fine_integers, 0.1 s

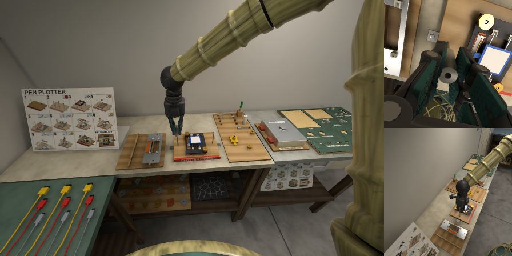R 657 39 128, 0 0 -100, 3 -100 0, 15. Base. Head -3 39. Camera 135 -5 549, 78 -4 -63, -5 -100 0
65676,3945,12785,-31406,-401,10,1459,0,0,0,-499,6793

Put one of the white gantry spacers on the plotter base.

65701,3972,10129,-31408,-405,3,26,-3,7,1,-493,6801
